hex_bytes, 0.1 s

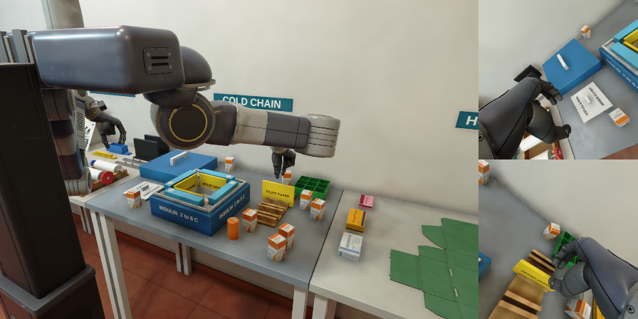R 155 447 994, 0 100 0, 47 0 88, 21, tips 15 29 124, 23 65 125, 7 65 125, -10 40 66, -22 39 59. L -495 337 1048, 0 100 0, -47 0 -88, 48, tips 15 -15 124, 23 -78 125, 6 -78 125, -10 -40 66, -21 -39 60. Base. Camera 589, 0 36 93, 100 0 0

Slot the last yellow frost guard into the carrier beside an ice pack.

7FF7FF84D800800800C708008008008008008008008008008008008008008008008008008008008008007F0800800800800800800800800800800800800800800800800800800
